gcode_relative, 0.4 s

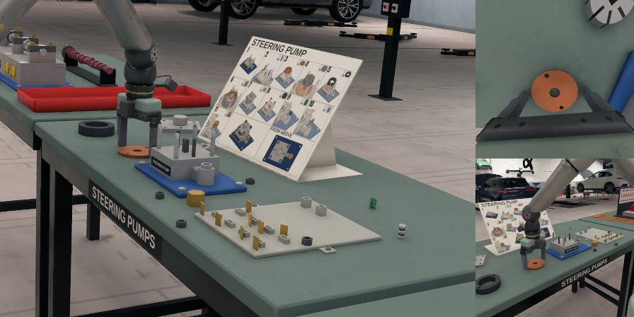R 542 239 9, 0 0 -100, 24 -97 0, 108. Base. Camera -196 -1389 460, 51 82 -25, 86 -51 7

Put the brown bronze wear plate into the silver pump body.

G91 G1 X-0.7 Y0.2 Z-2.1 A0.0 B0.0 C0.0 S68.5
